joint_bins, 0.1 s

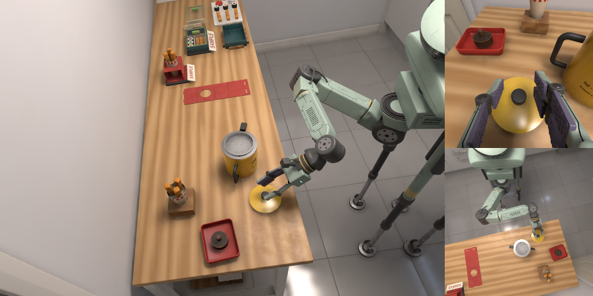R joints 28 108 -71 126 -118 88 84, 688 283 75, 77 23 -59, 29 -96 0, 47. Torso joints 522. Base. Camera 688 785 976, 14 -59 -79, -99 -8 -12

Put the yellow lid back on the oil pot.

128 126 125 130 125 127 130 98 128 128 128 128
